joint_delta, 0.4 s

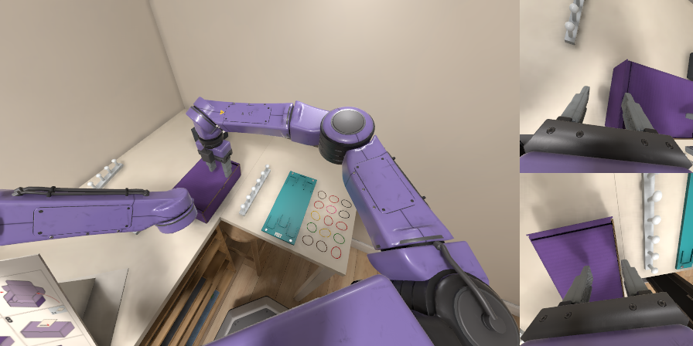R joints 102 11 74 68 76 101 67, 566 -26 107, -2 -2 -100, -69 -72 3, 53. L joints 122 30 53 128 44 88 123, 458 130 80, 50 22 -84, 70 -67 24, 59. Torso joints 682. Base. Head -18 50. Camera 121 -24 594, 61 -20 -77, -31 -95 0

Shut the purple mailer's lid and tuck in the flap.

R535467462480474518402498 L522507516479566512427499 B500500500 E500500
